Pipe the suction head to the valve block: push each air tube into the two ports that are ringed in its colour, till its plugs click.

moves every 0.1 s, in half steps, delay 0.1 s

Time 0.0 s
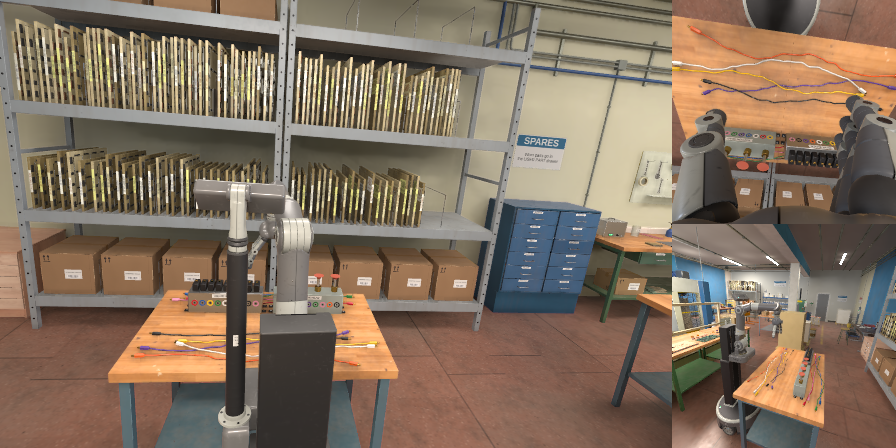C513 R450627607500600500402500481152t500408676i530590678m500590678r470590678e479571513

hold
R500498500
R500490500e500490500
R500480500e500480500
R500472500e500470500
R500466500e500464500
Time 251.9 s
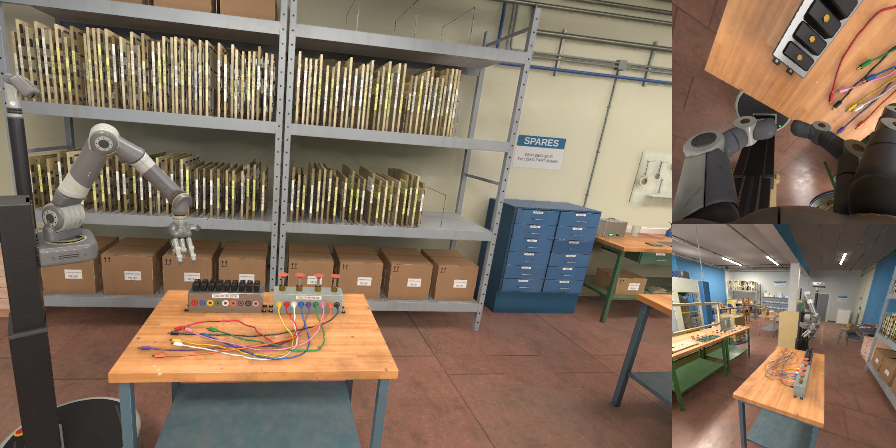C513 R329657675499600493560495420016t500479657i530625657m500518660r470625657e276522631

B509501425
R499500502 B509501429
B509501434
B508501440
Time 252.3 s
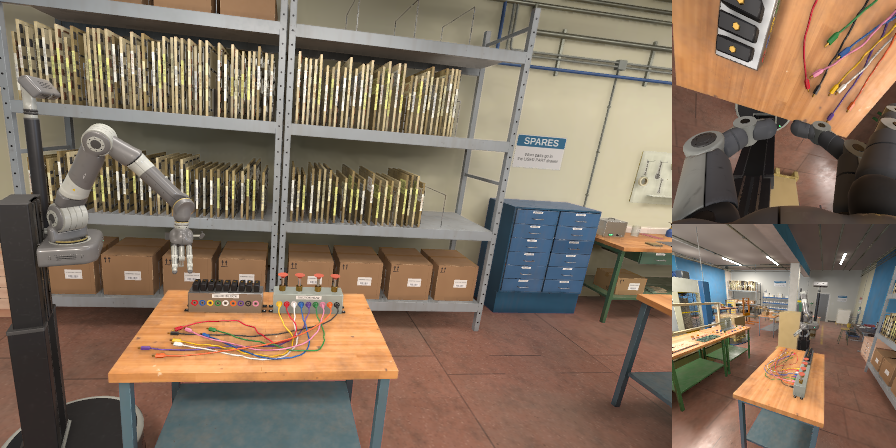C513 R340657651497600493542495409016t500479657i530625657m500518660r470625657e278522620

B507501445
B506501451
B506501458
R500500502 B505501465
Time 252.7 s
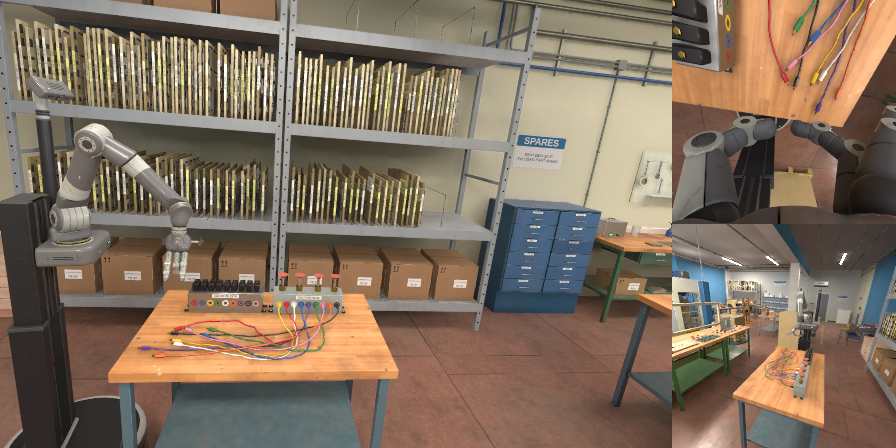C513 R344657631496600494526495404016t500479657i530625657m500518660r470625657e278522611

B504501472
B503501480
B502501488
R500500502 B501501495
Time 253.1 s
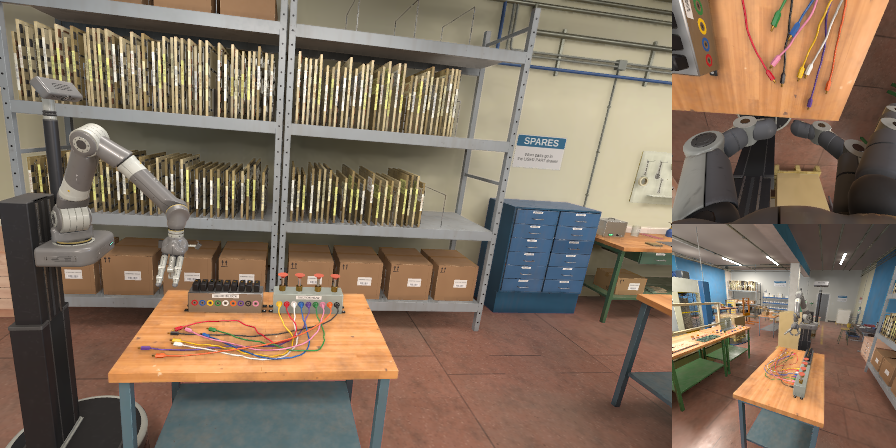C513 R345657621496600494518495402016t500479657i530625657m500518660r470625657e278522606

hold
hold
hold
hold
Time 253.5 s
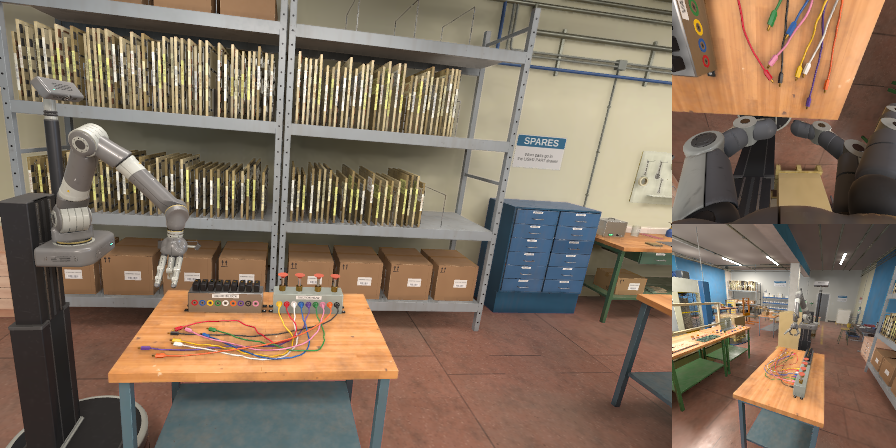C513 R345657620496600494517495402016t500479657i530625657m500518660r470625657e278522605

B500500500
R500502500
R502506500500502500500
R506514500500506500500
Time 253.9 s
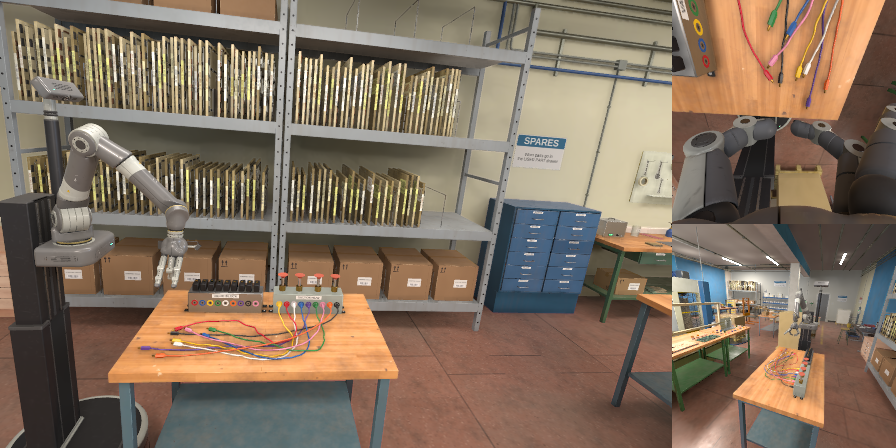C513 R345658620496600494517495402016t500479657i530625657m500518660r470625657e278522605

R512522500500510500500e522518483
R514530502500514500500e529526475
R516538502500516500500e535530475
R518546504500518500500e539536475
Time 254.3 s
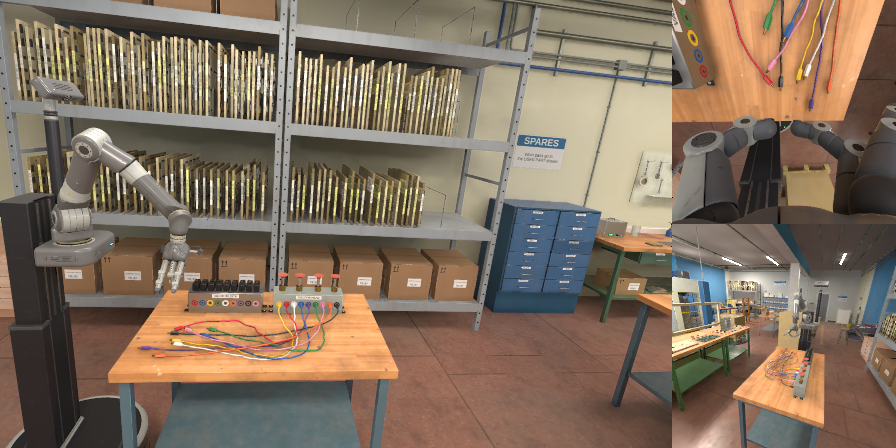C513 R348663620495600494508495400016t500479657i530625657m500518660r470625657e282525602

R520550507500522500500e543542475
R520556509500522500500e543546475
R520558509498522498500e545548475
R518562510498524498500e543550477
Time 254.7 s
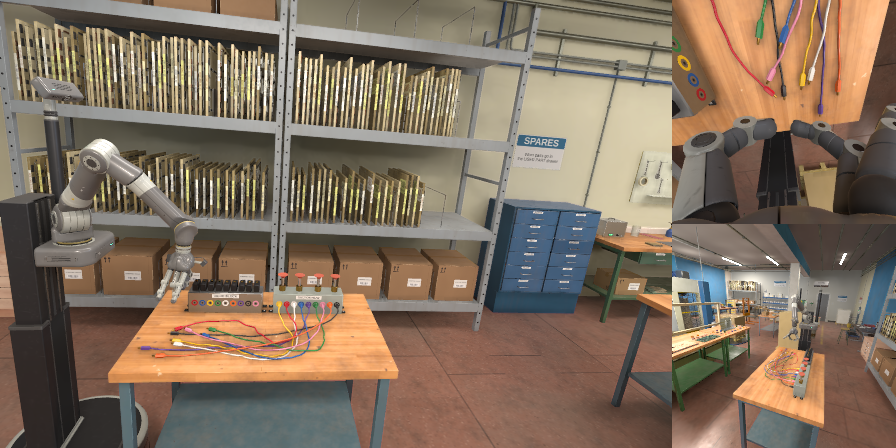C513 R352675622493600495492495400016t500479657i530625657m500518660r470625657e292535597

R516562512500524498500e541550479
R512560514500522498500e536550483
R510554514500520498500e532546485
R508548514500518498500e528544489
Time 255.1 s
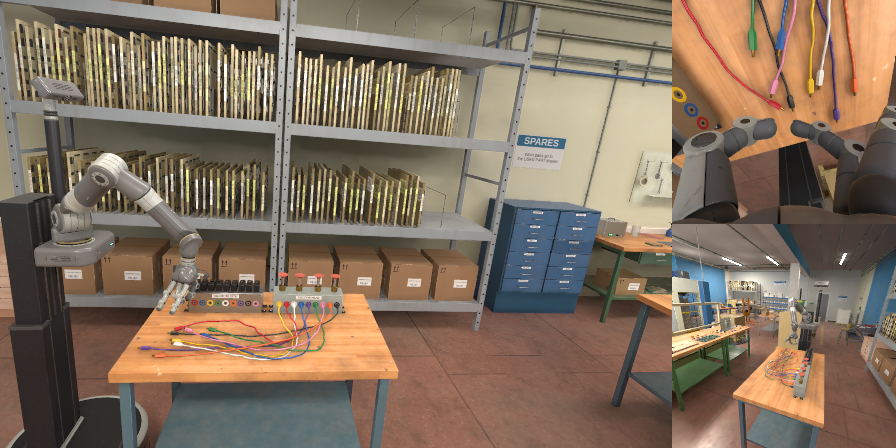C513 R355689624493600496474494404016t500479657i530625657m500518660r470625657e301546592

R506542512500514498500e522536491
R504532510500510498500e516528494
R502522506500508498500e510520496
R502512504500506500500
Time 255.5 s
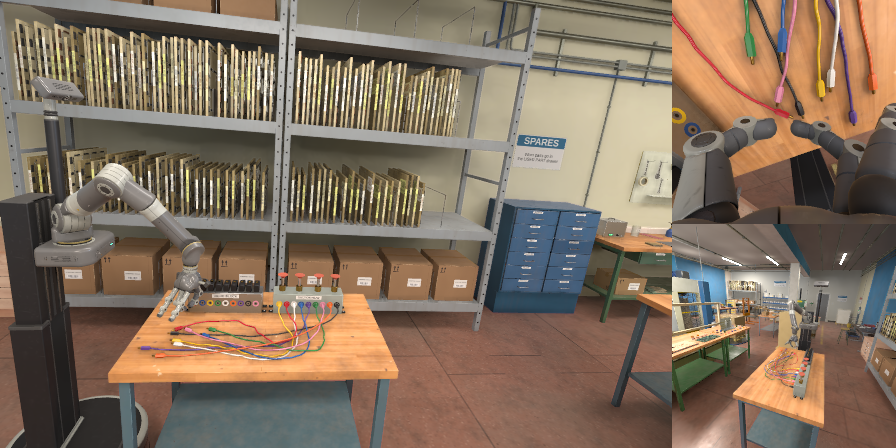C513 R357697627493600497464495407016t500479657i530625657m500518660r470625657e307555590

R500504502500502500500
hold
hold
R500502500m500501500
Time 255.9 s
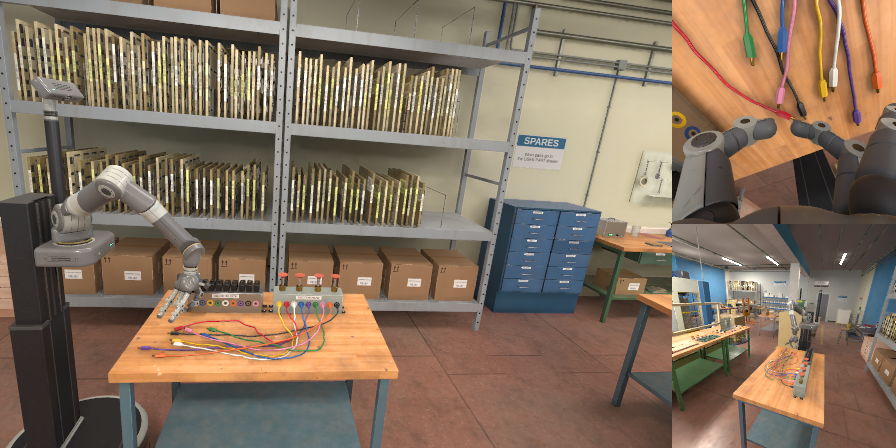C513 R357698627493600497463495407016t500479657i530625657m500518660r470625657e307556589

R502522500500504500500t500497501m500504500
R502546500498510500500
R504572498498516500500t500497500
R504586498498516500500
